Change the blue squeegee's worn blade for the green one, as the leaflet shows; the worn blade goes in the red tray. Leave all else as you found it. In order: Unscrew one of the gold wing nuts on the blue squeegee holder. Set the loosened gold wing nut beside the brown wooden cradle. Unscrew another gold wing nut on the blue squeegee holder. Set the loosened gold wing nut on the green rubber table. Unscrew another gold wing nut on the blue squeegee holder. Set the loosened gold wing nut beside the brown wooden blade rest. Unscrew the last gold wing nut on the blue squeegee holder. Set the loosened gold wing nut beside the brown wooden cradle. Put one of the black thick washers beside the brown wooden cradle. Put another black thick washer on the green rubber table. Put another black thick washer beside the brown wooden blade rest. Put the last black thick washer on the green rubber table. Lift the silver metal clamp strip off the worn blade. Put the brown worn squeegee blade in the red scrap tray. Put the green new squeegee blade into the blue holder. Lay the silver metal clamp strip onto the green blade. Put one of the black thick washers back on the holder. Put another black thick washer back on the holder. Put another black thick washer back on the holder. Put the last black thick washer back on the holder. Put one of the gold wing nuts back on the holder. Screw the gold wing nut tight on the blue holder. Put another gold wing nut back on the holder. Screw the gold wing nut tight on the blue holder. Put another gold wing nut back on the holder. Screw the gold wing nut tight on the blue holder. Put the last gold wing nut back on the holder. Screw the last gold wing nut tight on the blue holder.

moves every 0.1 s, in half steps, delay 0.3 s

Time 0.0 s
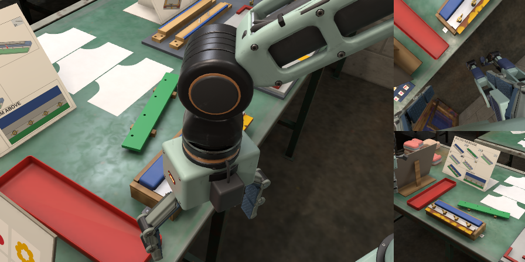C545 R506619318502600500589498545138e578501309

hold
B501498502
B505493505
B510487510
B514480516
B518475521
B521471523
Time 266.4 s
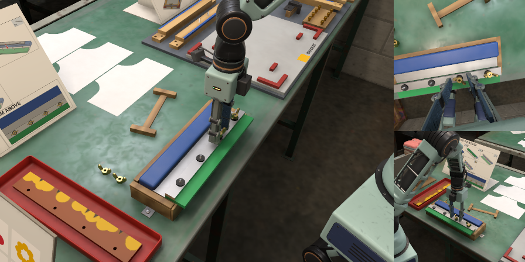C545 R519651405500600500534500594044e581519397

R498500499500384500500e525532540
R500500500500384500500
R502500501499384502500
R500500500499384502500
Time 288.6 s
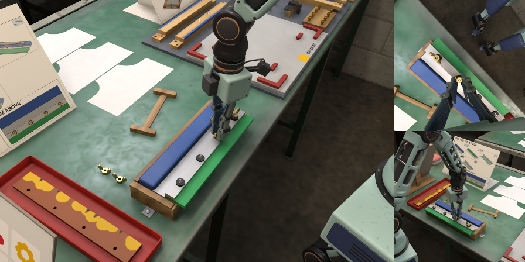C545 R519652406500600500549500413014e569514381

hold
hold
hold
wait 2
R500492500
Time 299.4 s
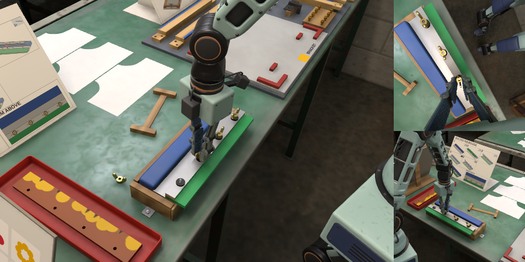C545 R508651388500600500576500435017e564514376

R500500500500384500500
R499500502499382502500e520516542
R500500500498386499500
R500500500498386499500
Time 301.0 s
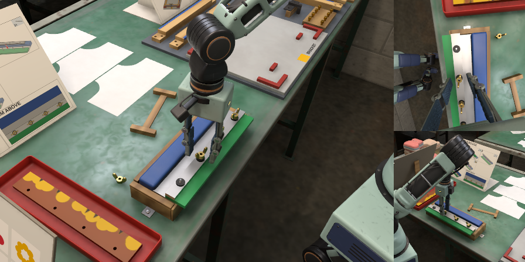C545 R508651388500600500404500526044e577533411

R500500500500382500500
R500500500500384500500e509540527
R500500500500382500500
R500500500500384500460
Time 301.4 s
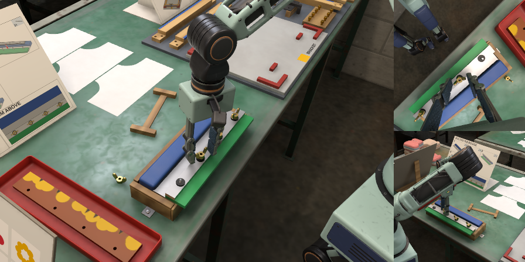C545 R508652388500600500419500442044e580541418

R500500500500398500460e505534519
R500502500500414500460
R500502500500452500467
R500500500500484500500
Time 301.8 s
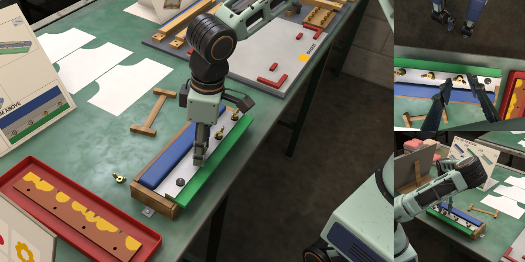C545 R508651388500600500492500400042e582549423

hold
hold
R499500502500550500500
R499500502500598500500e496472483
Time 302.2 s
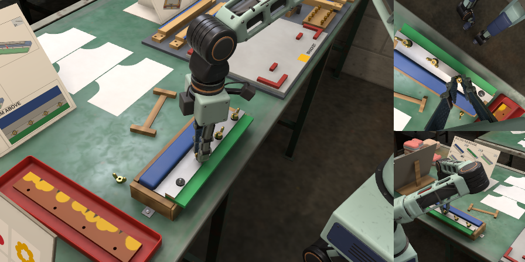C545 R508652388500600500533500406014e582553426

R499500502500616500500
R499500502500618500500e494464478
R499500502501618498500
R499500502501618498500e489462474
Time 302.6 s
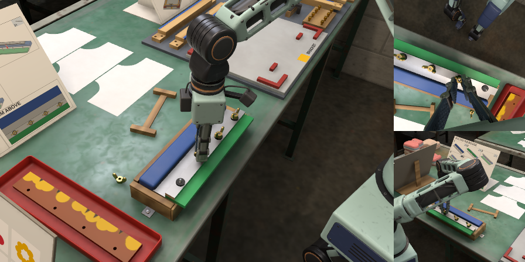C545 R508652388500600500499500400014e582550424

R499500502501618498500
R500500500503616499500e488462470
R500500500503618499500
R500500500501618498500
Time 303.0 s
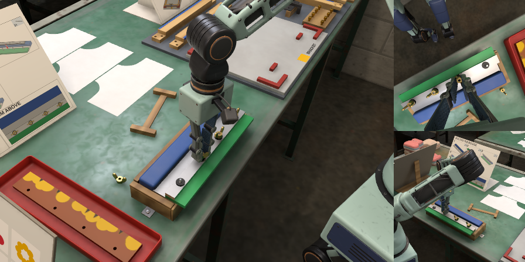C545 R508652388500600500422500438014e580542419

R500500500501616498500
R500500500501614498500e486468464
R500500500501616498500
R500500500501616498500
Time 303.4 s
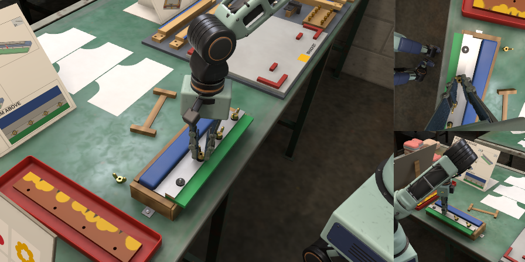C545 R508652388500600500402500521014e578533412

R500500500501616498500
R500500500501616498500e485476462
R500500500501616498500
R500500500501618498500
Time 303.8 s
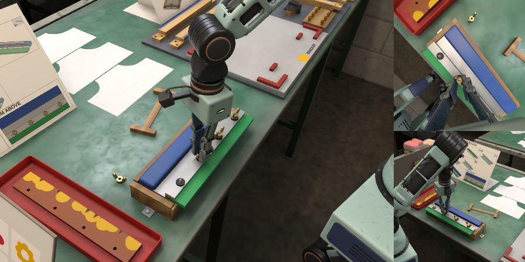C545 R508652388500600500453500588014e574526403

R500500500501614498500
R500500500501616498500e484482464
R500502500501614498500
R500502500501614498500
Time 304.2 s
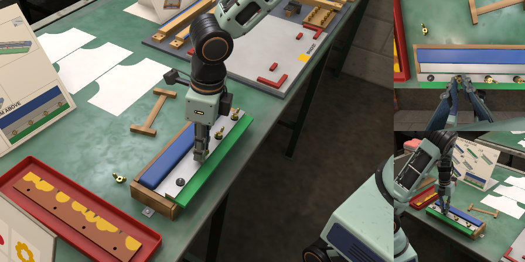C545 R508652388500600500538500592014e571521394

R500502500503614499500
R500502500503616499500e486488464
R500502500501616498500
R500502500501614498500
